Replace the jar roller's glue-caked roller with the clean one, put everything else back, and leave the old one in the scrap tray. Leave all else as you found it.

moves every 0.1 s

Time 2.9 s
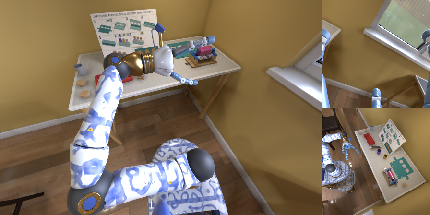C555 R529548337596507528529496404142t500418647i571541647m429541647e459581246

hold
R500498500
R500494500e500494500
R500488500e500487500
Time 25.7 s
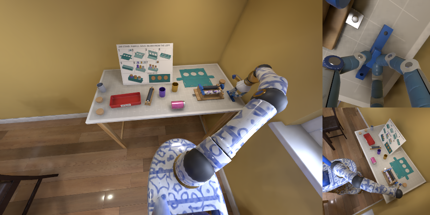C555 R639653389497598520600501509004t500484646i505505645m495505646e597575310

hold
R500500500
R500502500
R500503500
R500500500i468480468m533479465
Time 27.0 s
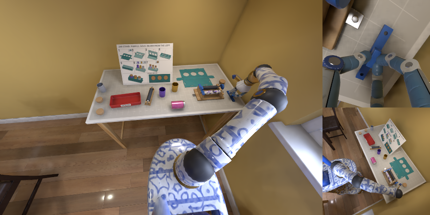C555 R639653389497598520600501509006t500483646i506506645m495506646e597575311

Ri501500500m499500500
Rt500499499i501501499m499500499
Rt500499499i502501499m499500499
Rt500496500i505502500m495502500
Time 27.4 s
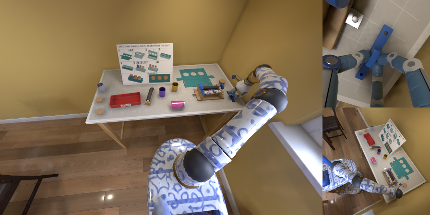C555 R639653389497598520600501509011t500480646i508507645m493507646e597575310

Rt500491500i511505501m487506500
Ri510504501m487506500
Rt500497500i508503501m491504500
Rt500502501m496501501
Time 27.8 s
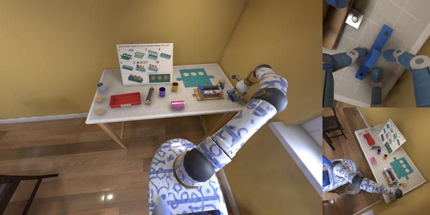C555 R639653389497598520600501509032t500473646i519511646m480512646e597575311

Rt500504501
hold
Rt500502500
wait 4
R500501500
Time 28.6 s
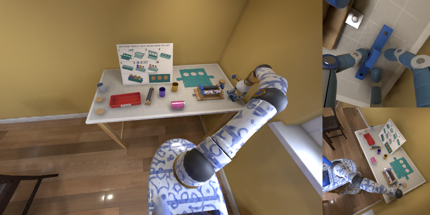C555 R639653389497598520600501509031t500476647i520512646m479512647e597575311

hold
hold
hold
R498484497i501500500
R494468495
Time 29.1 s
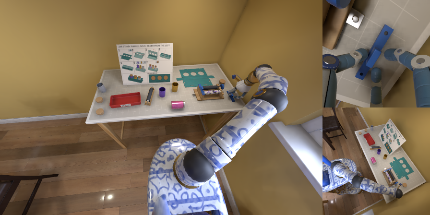C555 R639651389497598520600501509031t500476647i520512646m479512647e596573310

R481462496
R466465499
R456470502
R451476502499500500500
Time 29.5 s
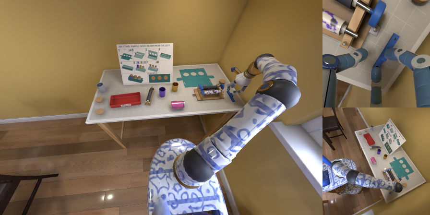C555 R626636388498598520600500509031t500476647i521512646m479512647e589560306

R447484503e477474493
R445490503
R446494503
R445495504
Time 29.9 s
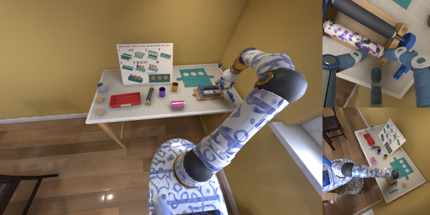C555 R603631390499598520600500509031t500476647i521512646m479512647e578549303

R445495503
R448495503
R459496502e486492500
R472498501
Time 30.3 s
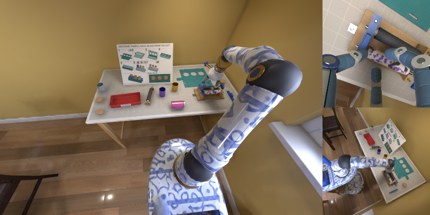C555 R582629391499598520600500509031t500476647i521512646m479512647e569543302

R487499501
hold
R500500500
hold
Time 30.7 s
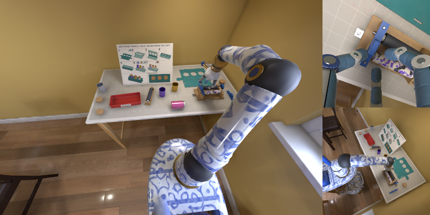C555 R578629391498598520600500509031t500476647i521512646m479512647e567542302

R500501500
R501511502499499500500
R501520504
R501522505
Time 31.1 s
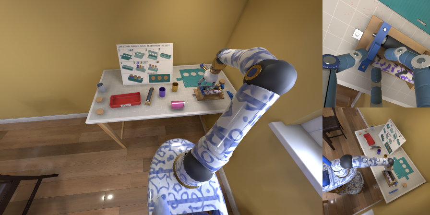C555 R578635392498598518600500510031t500476647i521512646m479512647e568544304

R500519504
R499510502
hold
hold
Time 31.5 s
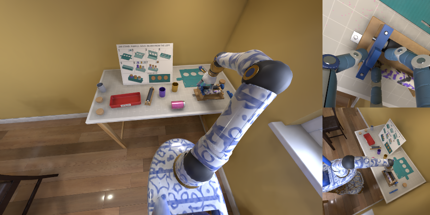C555 R578638393498598519600500510031t500476647i521512646m479512647e569546307

hold
Rt500503500i498499500m503498500
Rt500505500i496498500m505497500
Rt500505500m505497500
Rt500505500i496498500m505497500
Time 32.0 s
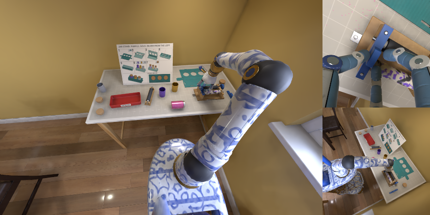C555 R578638393498598519600500510023t500481647i518510646m483510647e569546307

Rt500501500i496498500m505497500
Ri496498500m505497499
Rt500499499i496498500m505497499
Ri496497500m503498499
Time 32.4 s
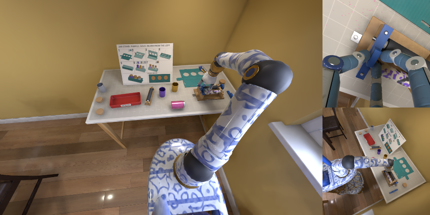C555 R578638393498598519600500510016t500481647i513508647m488507647e569546307

Ri496497500m500499500
R500500500i496497500m499500500
Ri495497500
R500500500i495497500
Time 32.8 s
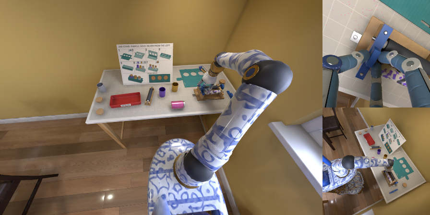C555 R578638393498598519600500510014t500480646i510506647m488507647e569546307

Ri494496499
Rt500506498i491494494m508495496
Rt500518491i478486481m523487484
Rt500528483i468480467m532481471
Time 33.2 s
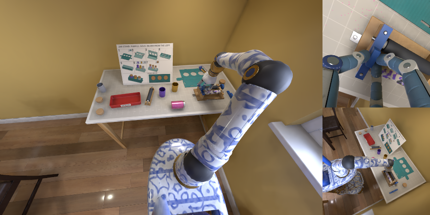C555 R578639393498598519600500510006t500481646i504504646m493505645e569546307

Rt500530480i468479466m532481468
Rt500529481i469480467m531481469
Rt500529482i468480467m531481470
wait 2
Ri468479466
hold
R500497499
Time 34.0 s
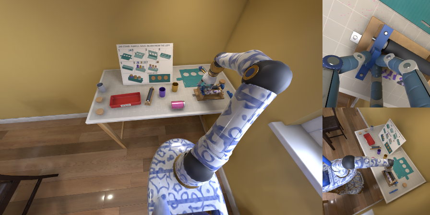C555 R578639393498598519600500510004t500483645i504504645m494505644e569546307

hold
hold
hold
R500494500
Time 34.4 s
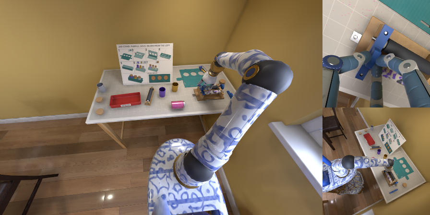C555 R578638393498598519600500510004t500483645i504504645m494505644e569546306

R500488500
R500482499
R499482498
R494491490
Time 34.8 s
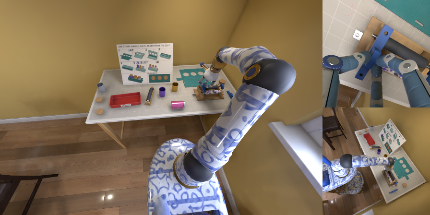C555 R578631392498598519600500510004t500483645i503504645m494505644e568544304

R488504481499500500500
R484516473498500501500
R481524469e495491485
R481527467499500501500
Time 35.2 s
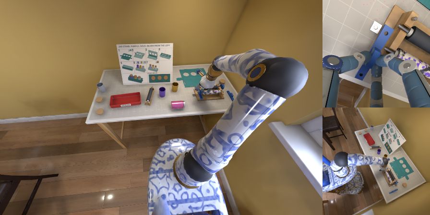C555 R571639380497598518600501510004t500483645i503504645m494505644e564539298

R481527467498500501500
R485527474
R490526483
R495522491
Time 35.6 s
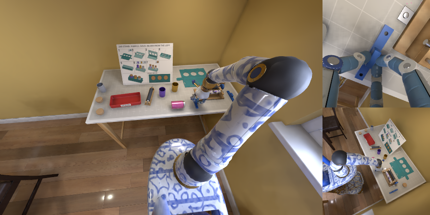C555 R565650371496599516599502510004t500483645i503504645m494505644e562538296

R498516497
R500509499
R500503500
hold
